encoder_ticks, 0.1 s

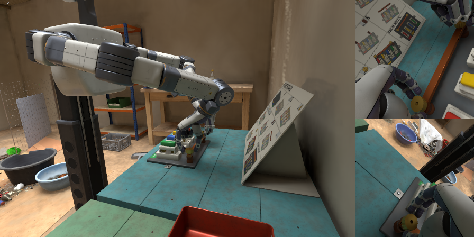R joints 78 12 -101 59 111 -101 -141, 514 -85 862, 0 1 -100, -99 -15 0, 29, tips 14 25 124, 24 68 125, 7 68 125, -10 41 66, -21 39 60. L joints 75 47 -102 112 41 -47 53, 511 113 862, -1 0 -100, -85 53 1, 29, tips 15 -25 124, 23 -69 126, 6 -69 125, -10 -40 66, -21 -39 59. Torso joints 724. Base. Camera 734 -684 1138, -38 89 -25, 92 38 -5
2941,2180,899,2718,3310,896,442,29,14,25,124,24,68,125,7,68,125,-10,41,66,-21,39,60,2901,2579,890,3328,2518,1511,2655,29,15,-25,124,23,-69,126,6,-69,125,-10,-40,66,-21,-39,59,724,0,0,2048

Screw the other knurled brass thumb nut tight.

2961,2138,851,2742,3216,847,234,29,15,24,124,24,69,125,7,68,125,-10,41,66,-21,39,60,2846,2534,939,3355,2398,1305,2922,29,14,-25,124,23,-68,125,6,-70,125,-10,-40,66,-22,-40,59,725,0,0,2048
